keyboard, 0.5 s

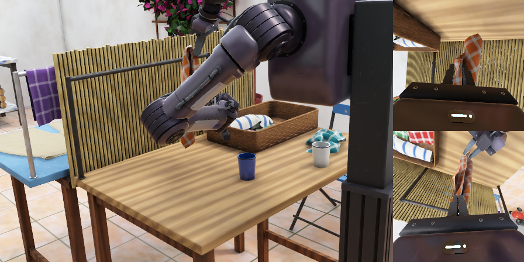R -7 187 1515, -31 88 35, -47 18 -87, 2. L 0 421 1499, -34 42 84, -93 0 -37, 20. Camera 583, -2 29 96, 100 5 0

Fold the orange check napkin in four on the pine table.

L> x20
